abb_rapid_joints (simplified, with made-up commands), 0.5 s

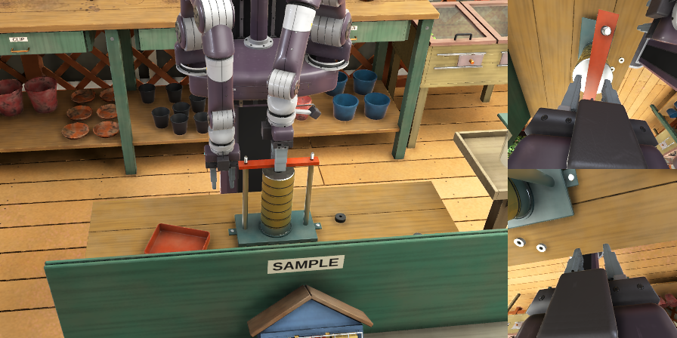R joints -12 10 79 89 7 2 5, 289 -139 84, 0 1 -100, 1 -100 -1, 40. L joints -29 27 20 98 0 33 -61, 409 -1 245, 1 -1 -100, -100 -1 -1, 40. Torso joints 829. Base. Camera 1605 -217 1168, -78 10 -62, 11 99 2
T_ROB_R: MoveAbsJ [-12.3,10.2,78.8,88.8,6.6,2.1,5.3], v10, fine, tool0;
T_ROB_R: g_MoveTo 39.6;
T_ROB_L: MoveAbsJ [-28.7,27.3,20.5,98.5,0.0,33.0,-60.7], v10, fine, tool0;
T_ROB_L: g_MoveTo 40.3;
Set_torso [829.2];
Set_base [0.0,0.0,0.0];

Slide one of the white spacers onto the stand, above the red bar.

T_ROB_R: MoveAbsJ [-12.3,10.1,78.9,88.8,6.7,2.1,5.3], v10, fine, tool0;
T_ROB_L: MoveAbsJ [-29.6,19.7,20.5,104.6,-0.1,34.3,-51.5], v80, fine, tool0;
